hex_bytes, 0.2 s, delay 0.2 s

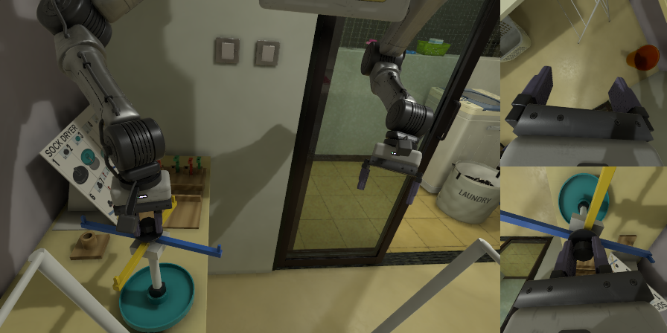R -167 398 407, 0 100 0, -96 0 -29, 29. L 339 371 524, -21 87 -45, -80 11 59, 94. Base. Camera 645, 4 53 85, 100 -8 0

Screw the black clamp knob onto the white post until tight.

8008008008007FF938CBB800800800800800800000800800800
